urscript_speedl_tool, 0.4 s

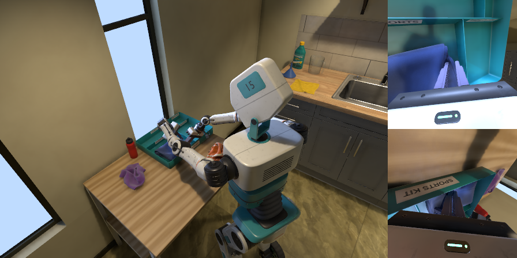R -154 1090 1189, -66 73 -16, -54 -62 -57, 4. L -177 1103 1285, 32 87 37, 57 -49 66, 20. Base. Camera 1132, -4 62 79, 100 7 0

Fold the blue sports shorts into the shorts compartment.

speedl(in_tool([0.003, -0.007, 0.002, 0.00, 0.00, 0.00]), a=5) # right
rq_move(255) # right
speedl(in_tool([0.000, 0.000, 0.000, 0.00, 0.00, 0.00]), a=5) # left
rq_move(215) # left
set_base([0.000, 0.000, 0.000])
